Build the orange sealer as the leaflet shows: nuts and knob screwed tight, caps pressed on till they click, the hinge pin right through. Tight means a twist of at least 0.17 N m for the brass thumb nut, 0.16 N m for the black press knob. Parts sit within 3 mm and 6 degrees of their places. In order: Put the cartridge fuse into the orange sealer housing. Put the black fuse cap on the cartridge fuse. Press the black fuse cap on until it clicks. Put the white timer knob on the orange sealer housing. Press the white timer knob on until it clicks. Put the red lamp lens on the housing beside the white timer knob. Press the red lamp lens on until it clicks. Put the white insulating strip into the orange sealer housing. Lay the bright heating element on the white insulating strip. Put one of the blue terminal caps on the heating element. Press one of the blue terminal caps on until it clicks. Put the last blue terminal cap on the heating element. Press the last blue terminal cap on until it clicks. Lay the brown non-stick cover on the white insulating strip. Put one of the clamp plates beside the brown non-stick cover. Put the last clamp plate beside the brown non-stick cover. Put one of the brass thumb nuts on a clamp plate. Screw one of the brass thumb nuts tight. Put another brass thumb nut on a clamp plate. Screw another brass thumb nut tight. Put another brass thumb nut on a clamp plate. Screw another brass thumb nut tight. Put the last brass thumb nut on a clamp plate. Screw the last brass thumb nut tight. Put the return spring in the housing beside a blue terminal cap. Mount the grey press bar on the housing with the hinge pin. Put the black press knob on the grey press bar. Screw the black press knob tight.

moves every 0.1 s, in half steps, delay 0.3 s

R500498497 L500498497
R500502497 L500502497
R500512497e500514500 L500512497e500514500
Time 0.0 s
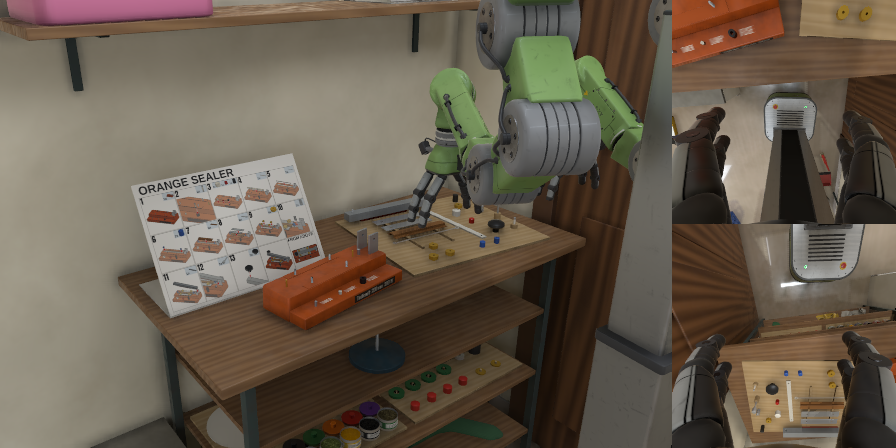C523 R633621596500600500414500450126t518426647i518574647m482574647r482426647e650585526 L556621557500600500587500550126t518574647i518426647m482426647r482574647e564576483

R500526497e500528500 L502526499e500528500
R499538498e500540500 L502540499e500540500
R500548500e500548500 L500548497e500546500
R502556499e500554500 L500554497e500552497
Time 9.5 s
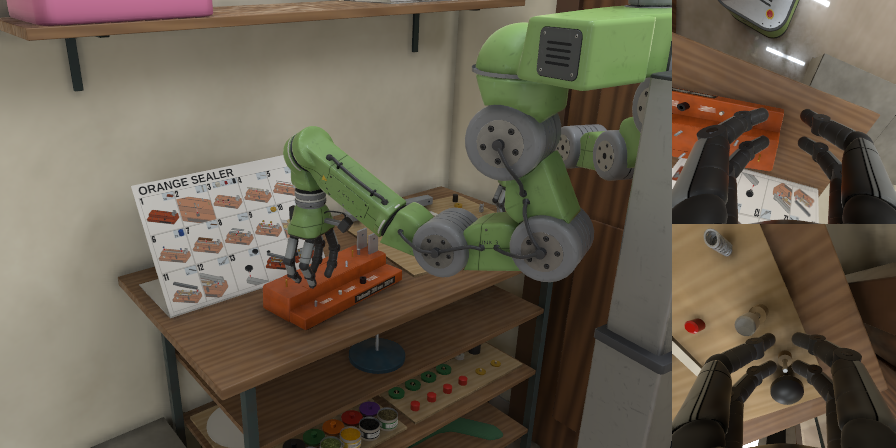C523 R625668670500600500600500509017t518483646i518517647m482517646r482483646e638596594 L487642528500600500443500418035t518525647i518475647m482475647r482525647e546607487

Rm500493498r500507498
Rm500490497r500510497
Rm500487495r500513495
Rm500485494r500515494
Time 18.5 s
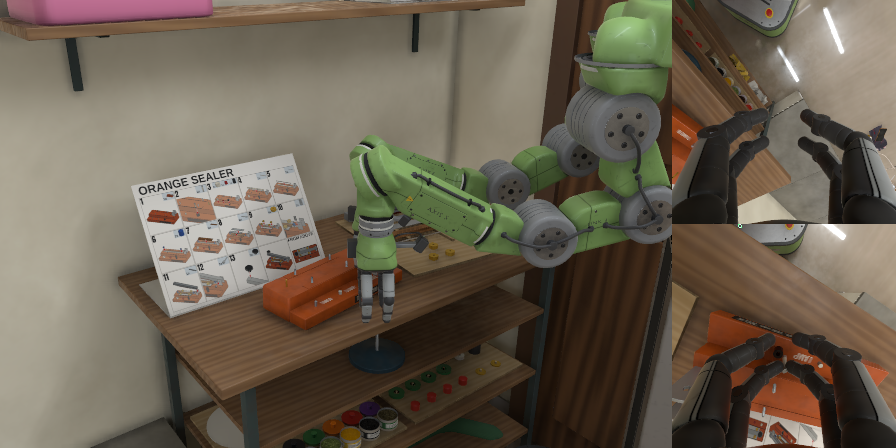C523 R518656567500600500460500408017t518483646i518517647m482508647r482492647e591613579 L516642494500600500504500400035t518525647i518475647m482475647r482525647e588607497

R507502512
R505506509
R504508505
R501508502
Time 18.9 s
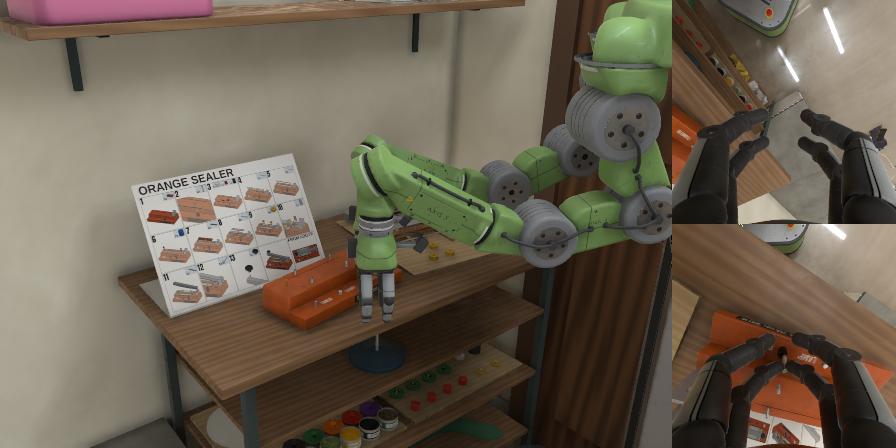C523 R518657569500600500460500408017t518483646i518517647m482508647r482492647e592614580 L516642494500600500504500400035t518525647i518475647m482475647r482525647e588607497

R501504502
R501502502
R501502502
R501504502
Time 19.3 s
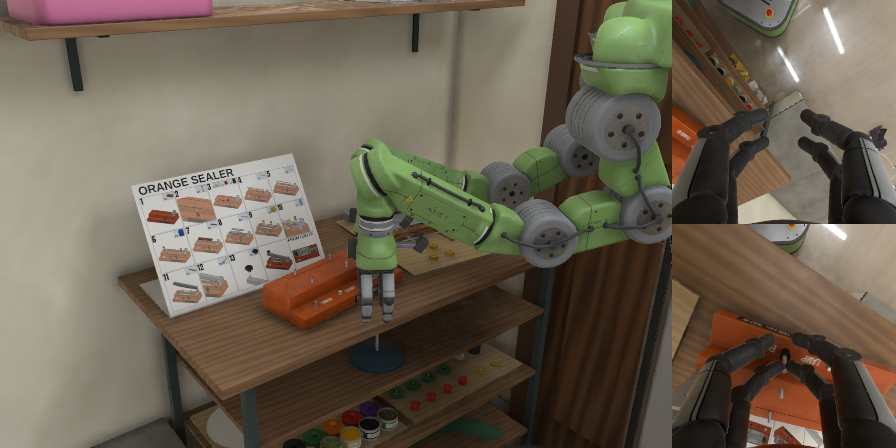C523 R518659570500600500460500408017t518483646i518517647m482508647r482492647e593615581 L516642494500600500504500400035t518525647i518475647m482475647r482525647e588607497

R503504500
R504506502
R503506500
R503508500
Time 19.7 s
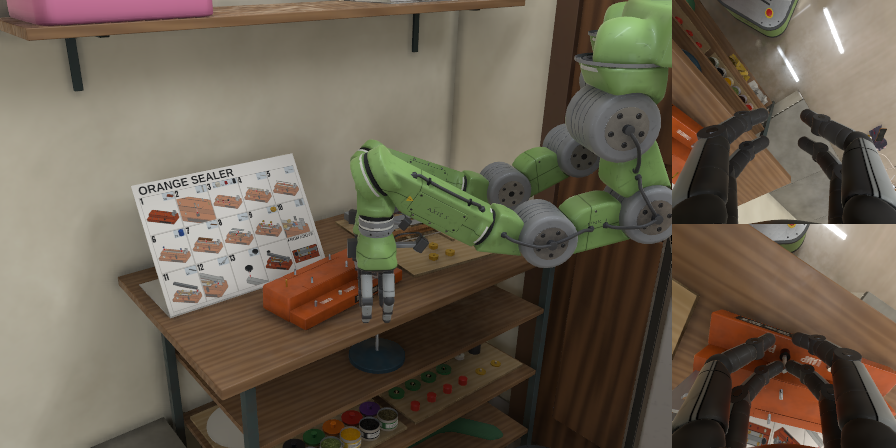C523 R518660570500600500460500408017t518483646i518517647m482508647r482492647e592615581 L516642494500600500504500400035t518525647i518475647m482475647r482525647e588607497

R503508500
hold
hold
hold
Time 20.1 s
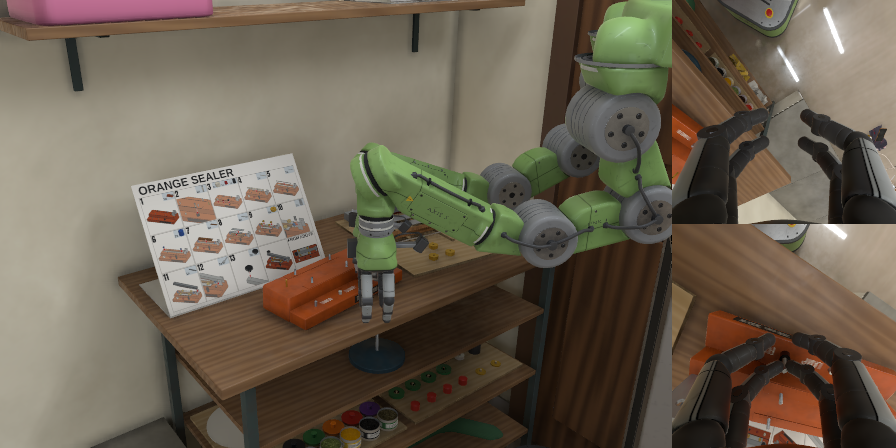C523 R518661570500600500460500408017t518483646i518517647m482508647r482492647e593616581 L516642494500600500504500400035t518525647i518475647m482475647r482525647e588607497

Rm500509500r500491500
Rm500509499r500491499
hold
Rm500508500r500492500
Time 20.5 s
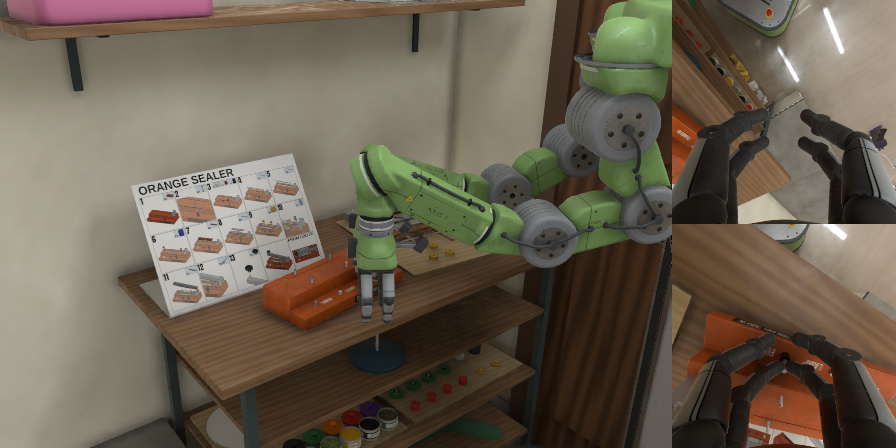C523 R518662570500600500460500408017t518483646i518517647m482509647r482492647e593616581 L516642494500600500504500400035t518525647i518475647m482475647r482525647e588607497

Rm500502501r500498501
Rm500499501r500500501
Rr500502501
hold
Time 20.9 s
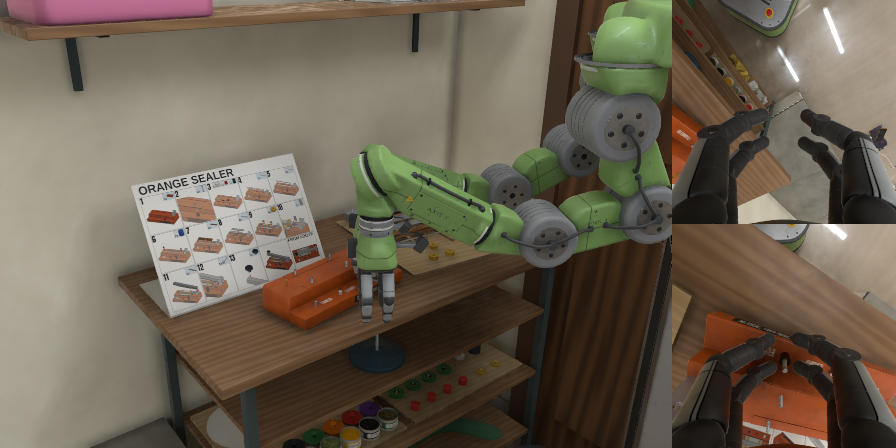C523 R518662570500600500460500408017t518483646i518517647m482518646r482482646e593616581 L516642494500600500504500400035t518525647i518475647m482475647r482525647e588607497

Rr500501500
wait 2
R509476511t500495500i500505500m500506500r500495500
R520454525500502500500
R541456552m500505500
R562474578500504500500
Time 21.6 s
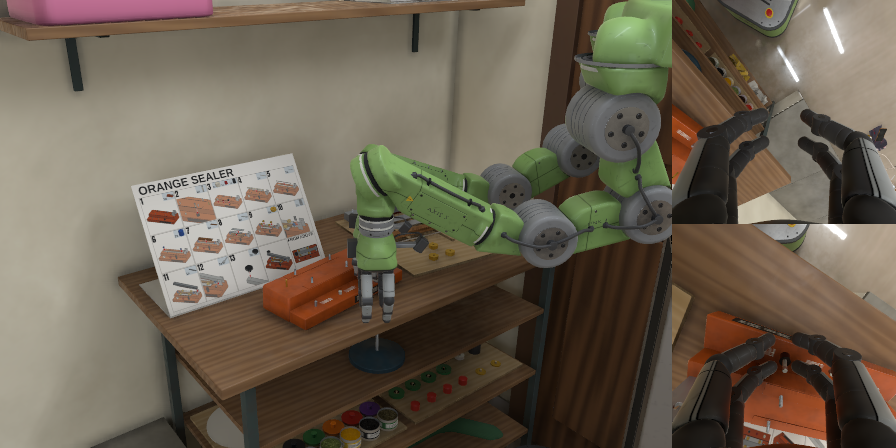C523 R518662570500600500461500408017t518483646i518517647m482516647r482484647e593616581 L516642494500600500504500400035t518525647i518475647m482475647r482525647e588607497

R576484598
R581486612499504498500
R575488620500504497500
R565490627500506497500
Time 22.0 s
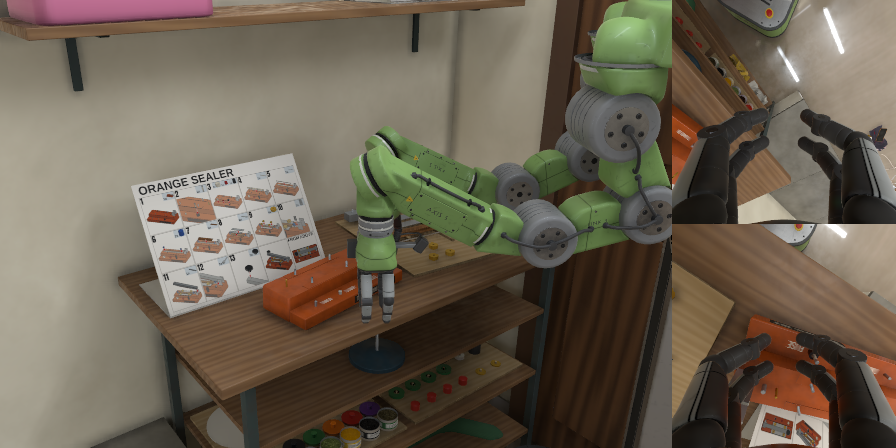C523 R527654582499600500459500409027t518479646i518521647m482522647r482479647e599617585 L516642494500600500504500400035t518525647i518475647m482475647r482525647e588607497

R559492629
R561494628502504499500
R567496626503506498500
R574498622503506498500
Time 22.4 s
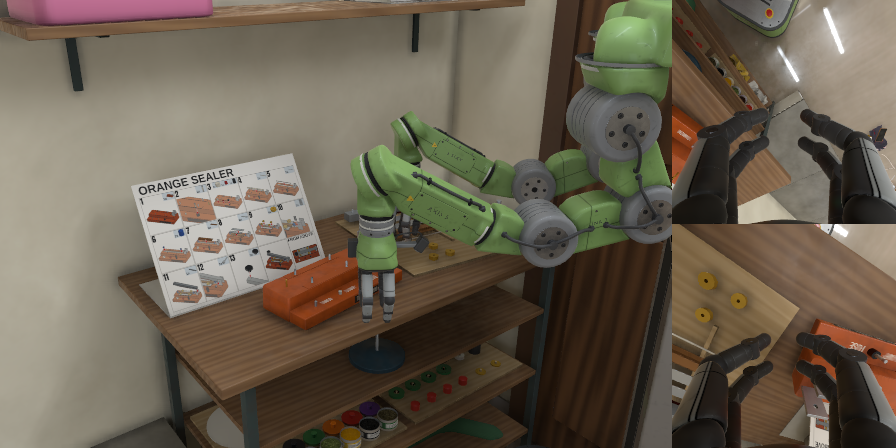C523 R542652607499600499456499410027t518478646i518522647m482522647r482479647e612618594 L516642494500600500504500400035t518525647i518475647m482475647r482525647e588607497

R577500623502506499500
R574502622
R571504625502506499500
R570508623502506499500
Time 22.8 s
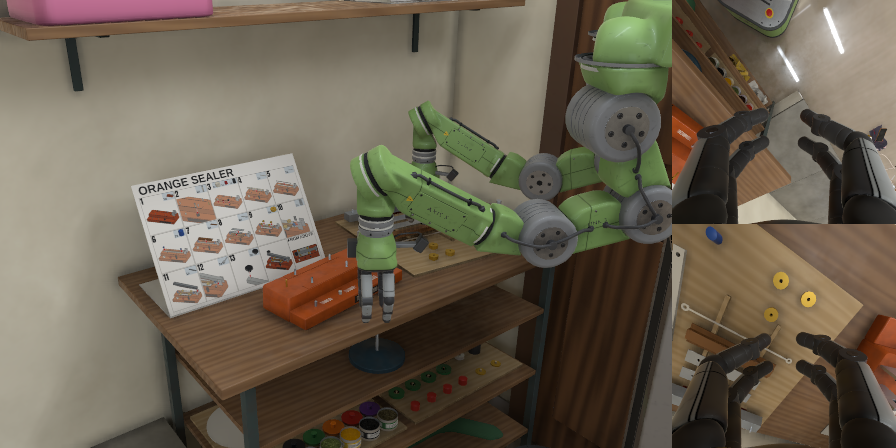C523 R555651632500600500453499412027t518479646i518522647m482522647r482479647e620616602 L516642494500600500504500400035t518525647i518475647m482475647r482525647e588607497

R571510622502506499500
R575512620502504499500
R579514619502504499500
R579518619503506500500
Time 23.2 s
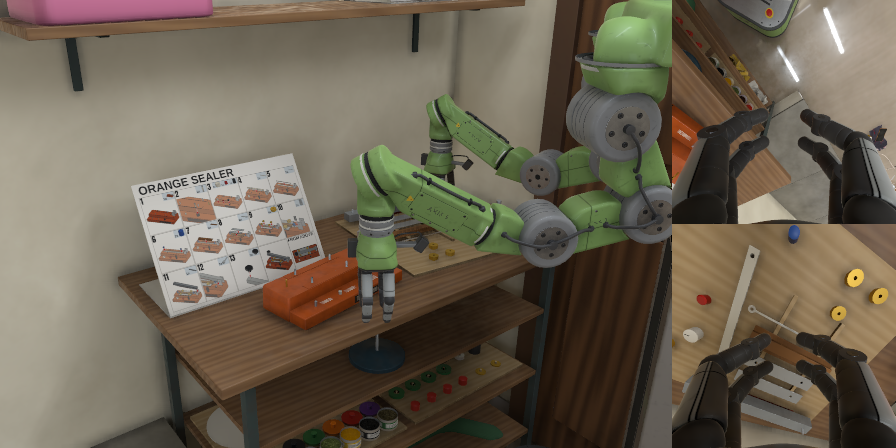C523 R570653658499600499449499414027t518479646i518522647m482522647r482479647e625616609 L516642495500600500504500400035t518525647i518475647m482475647r482525647e588607497

R569520622
R554518629504504499500
R540518634503504498500
R530518632503504500500
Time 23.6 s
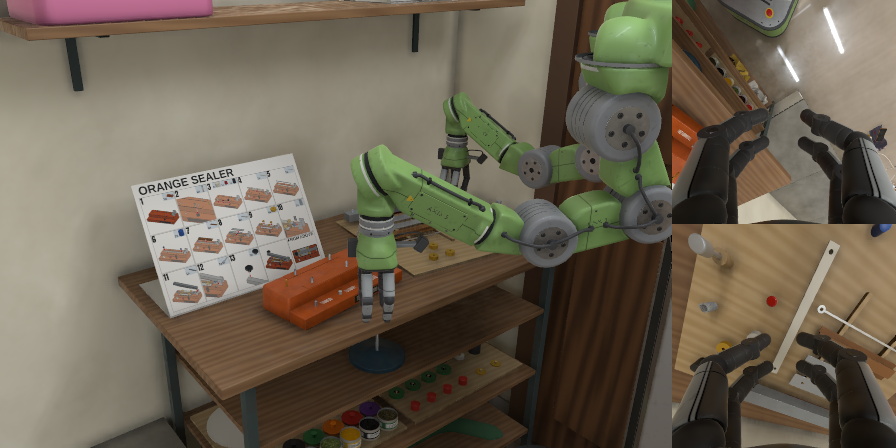C523 R585656682499600499446499416027t518479646i518522647m482522647r482479647e627616620 L516642495500600500504500400035t518525647i518475647m482475647r482525647e588607497

R526524613503504500500
R519526585504504502500
R510516545
hold
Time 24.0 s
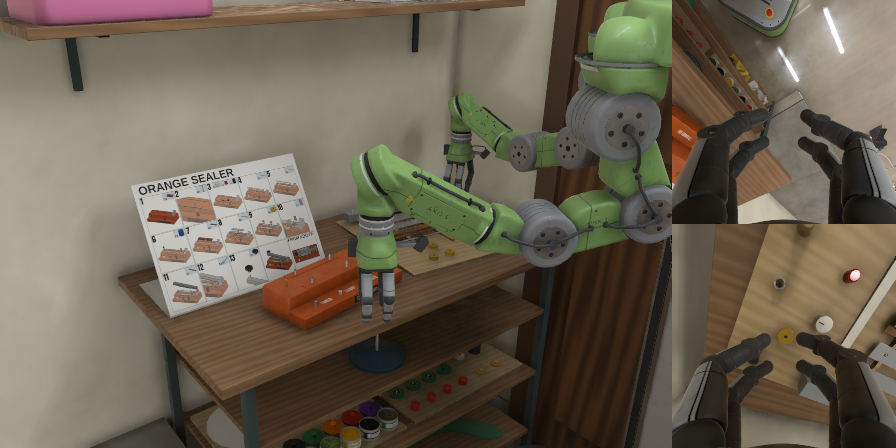C523 R593661709500600498444499417027t518478646i518522647m482522647r482479647e625612639 L516642495500600500504500400035t518525647i518475647m482475647r482525647e588607497

R503498500
hold
R502498499
hold
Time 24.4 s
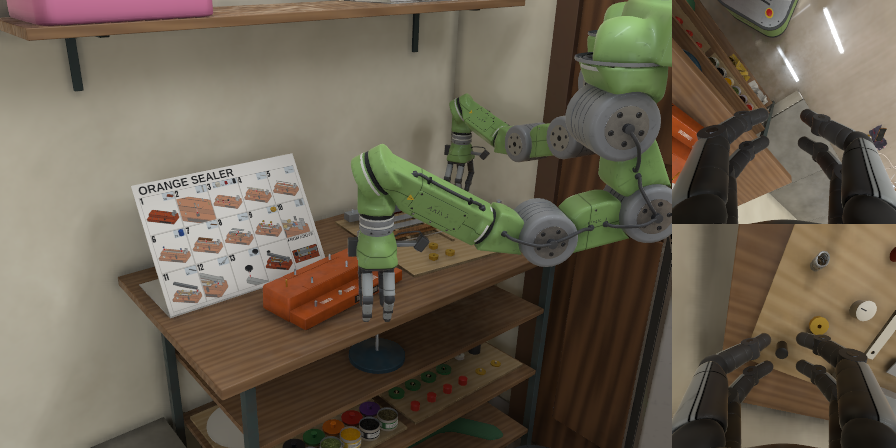C523 R594664718500600499443499418027t518478646i518522647m482522647r482479647e625608647 L516641495500600500504500400035t518525647i518475647m482475647r482525647e588607497

hold
hold
hold
hold
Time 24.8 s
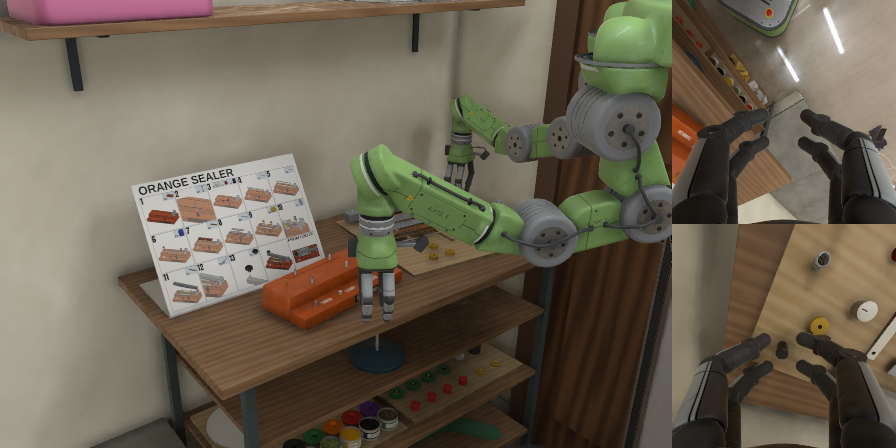C523 R595664718500600500443500418027t518478646i518522647m482522647r482479647e625608647 L516642495500600500504500400035t518525647i518475647m482475647r482525647e588607497

hold
R499498496
R498498494
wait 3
R510506497
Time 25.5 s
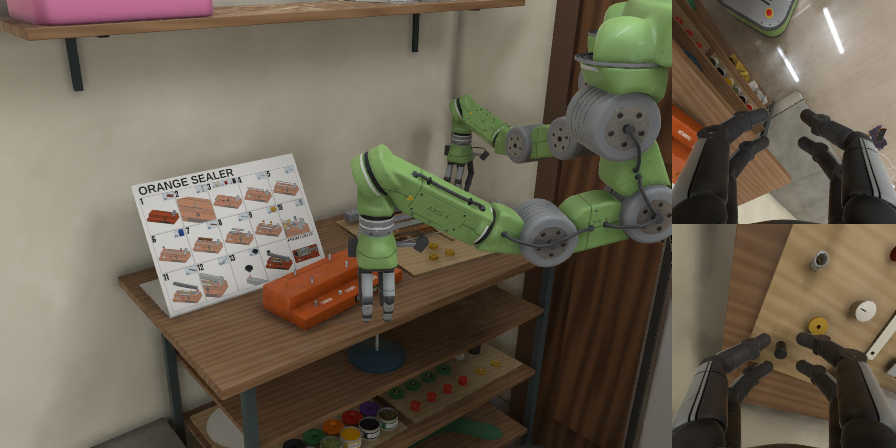C523 R594664717500600500443500418027t518478646i518522647m482522647r482479647e625608647 L516641495500600500504500400035t518525647i518475647m482475647r482525647e588607497

R516518495
R513524494
R508524497
R503516498
hold
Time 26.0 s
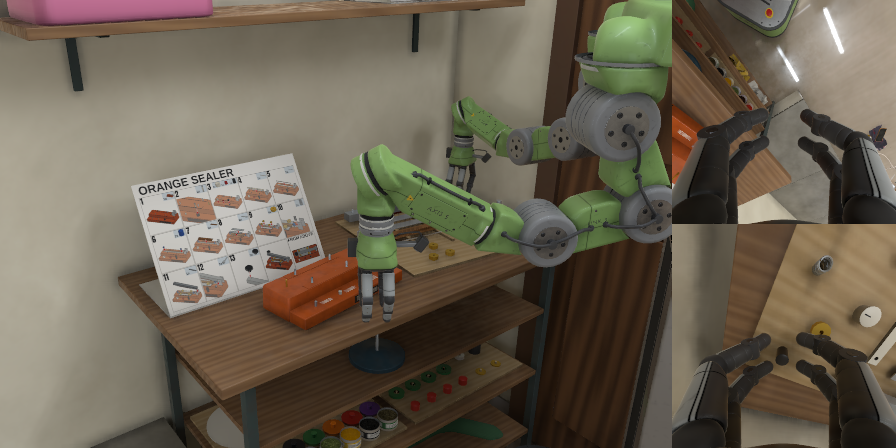C523 R596667717500600500443500418027t518478646i518522647m482522647r482479647e626610646 L516641495500600500504500400035t518525647i518475647m482475647r482525647e588607497

hold
hold
Rm500491500r500508500
hold
hold
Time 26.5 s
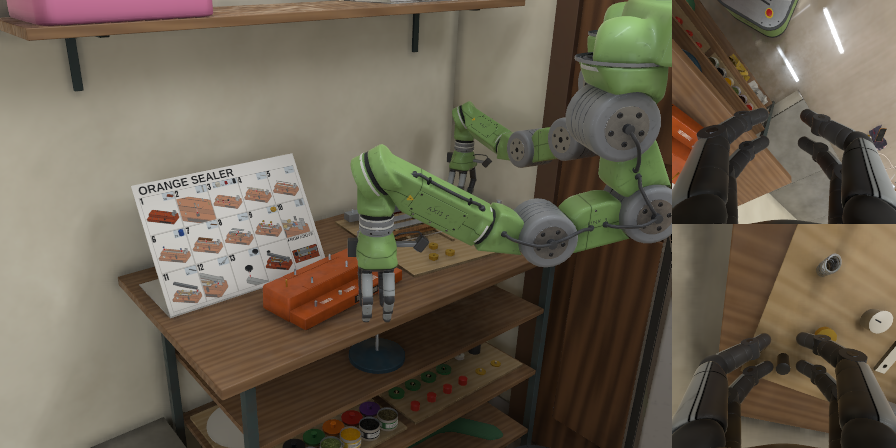C523 R596670717500600500443500418027t518478646i518522647m482522647r482479647e626611646 L516642495500600500504500400035t518525647i518475647m482475647r482525647e588607497

hold
Rm500496499r500505499
Rm500494498r500507498
Rm500493498r500509498
Rm500491497r500510497
Rm500489496r500510496
Rm500488496r500511495
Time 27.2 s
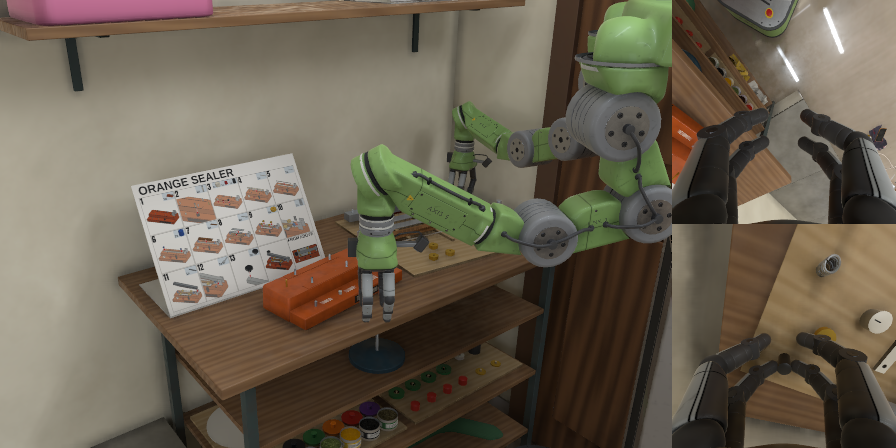C523 R596670717500600500443500418027t518478646i518522647m482515647r482486647e626611646 L516641495500600500504500400035t518525647i518475647m482475647r482525647e588607497

hold
hold
R499480486
R495462471500502500500
R487460442
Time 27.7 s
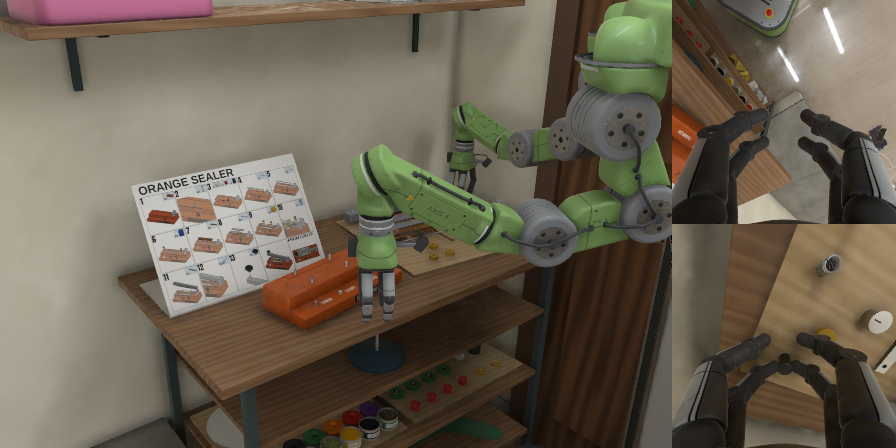C523 R596670717500600500443500418027t518479646i518522647m482515647r482487647e626611646 L516641495500600500504500400035t518525647i518475647m482475647r482525647e588607497

R480470411
R473474386499502498500
R469472377499504498500
R457472376
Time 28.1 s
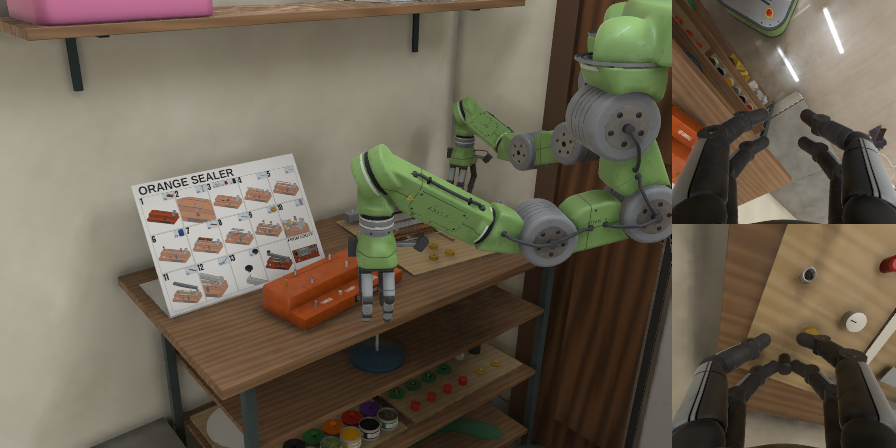C523 R595664711499600500442500418027t518478646i518522647m482514647r482487647e626613641 L516641495500600500504500400035t518525647i518475647m482475647r482525647e588607497

R447472381497502500500
R436472387497504500500
R427472392497504500500
R426474390497504500500
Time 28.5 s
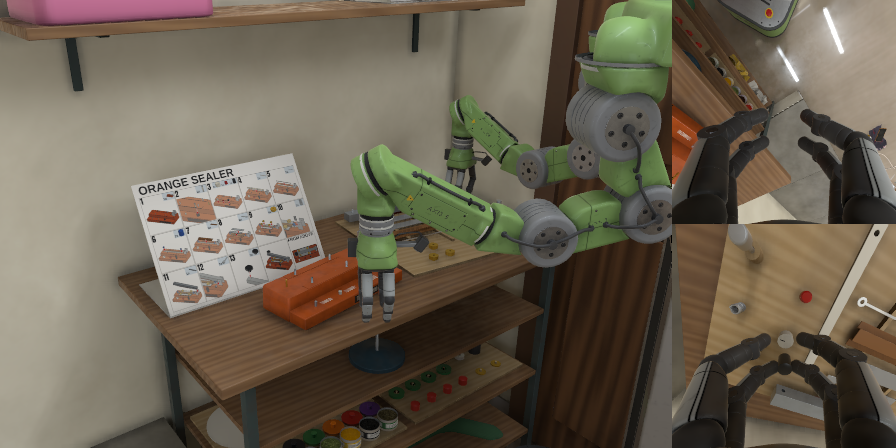C523 R588659687500600501441501419027t518478646i518522647m482514647r482487647e628619624 L516642495500600500504500400035t518525647i518475647m482475647r482525647e588607497

R430476387497504500500
R436480385497504500500
R438482383498504501500
R438484383498504501500
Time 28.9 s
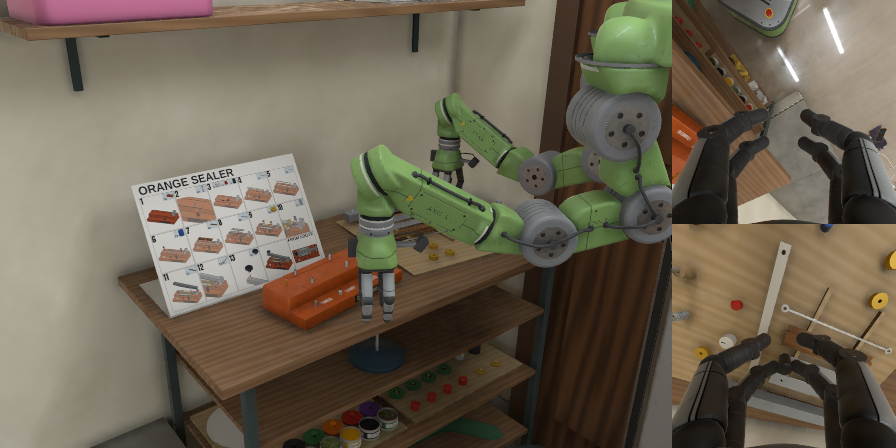C523 R574653665500600501439501421027t518478646i518522647m482514647r482487647e625618613 L516642495500600500504500400035t518525647i518475647m482475647r482525647e588607497

R436484385497504500500
R434488384497504500500
R432490385498504501500
R438490383498504501500
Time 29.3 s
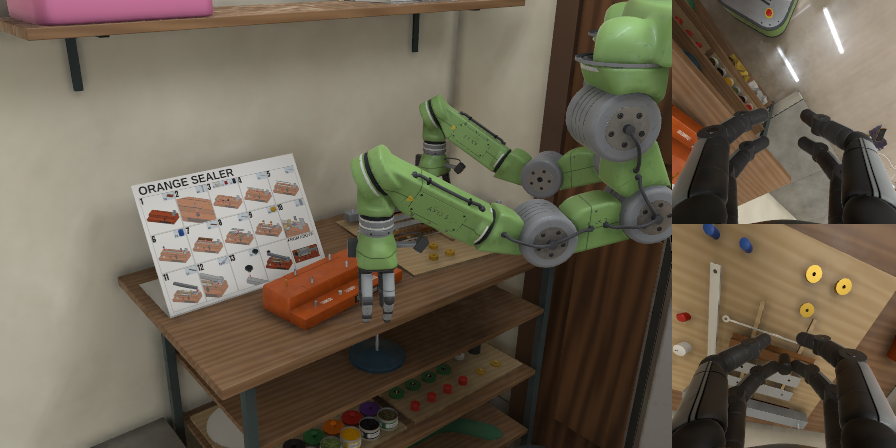C523 R561650641500600501436501423027t518478646i518522647m482514647r482487647e623615605 L516642494500600500504500400035t518525647i518475647m482475647r482525647e588607497

R443492380498504501500
R447494376498504501500
R447496376498504501500 L503498500
R441498381498504501500
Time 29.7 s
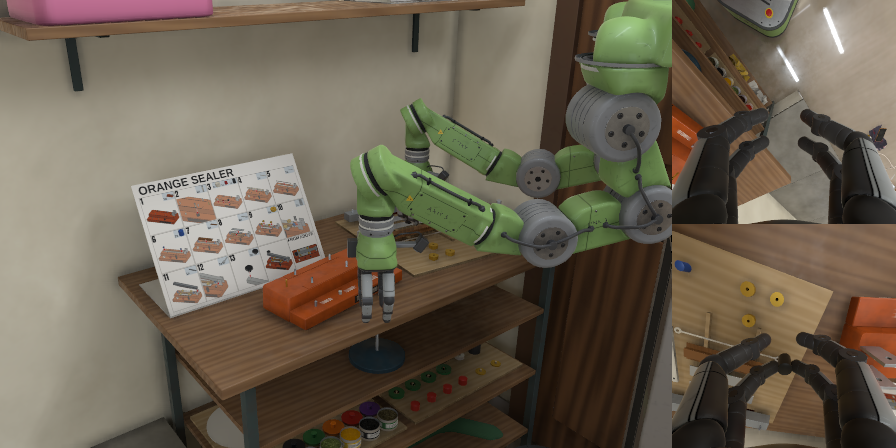C523 R547648617501600501434501425027t518478646i518522647m482514647r482487647e616613598 L516642495500600500504500400035t518525647i518475647m482475647r482525647e588607497

R433500387497504502500
R425502393
R423504400500502503500
R438512419500502503500
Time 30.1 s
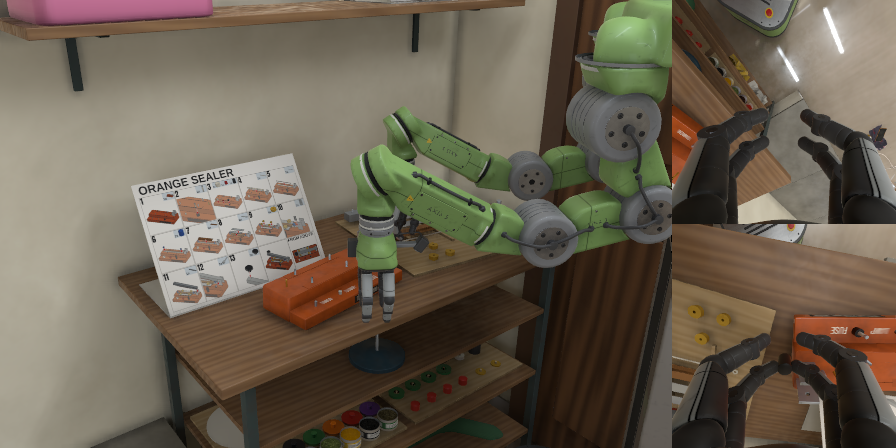C523 R535647592501600501432502427027t518478646i518522647m482514647r482487647e606612590 L516642494500600500504500400035t518525647i518475647m482475647r482525647e588607497

R460520443498502504500
R482514471498502504500
R495502491
hold
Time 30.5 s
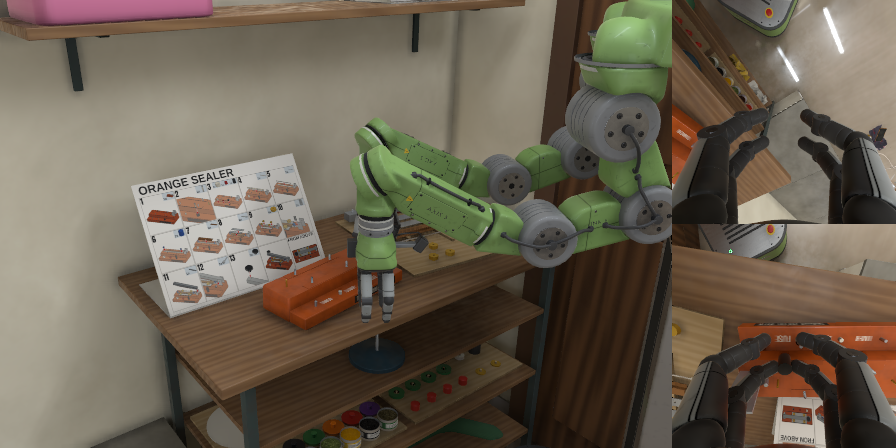C523 R520649572502600501430502428027t518478646i518522647m482514647r482487647e592611581 L515642494500600500504500400035t518525647i518475647m482475647r482525647e588607497

hold
R501498502498500501500
hold
hold
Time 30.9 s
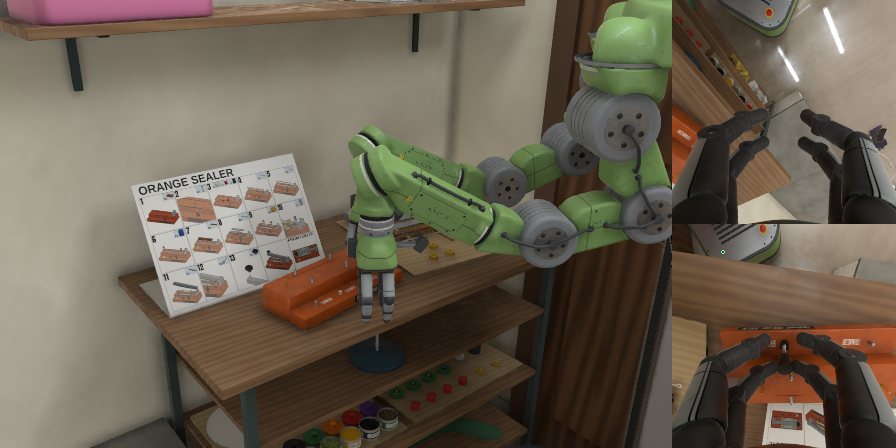C523 R517651568500600501430501429027t518478646i518522647m482514647r482487647e590612580 L516642494500600500504500400035t518525647i518475647m482475647r482525647e588607497

hold
hold
hold
hold
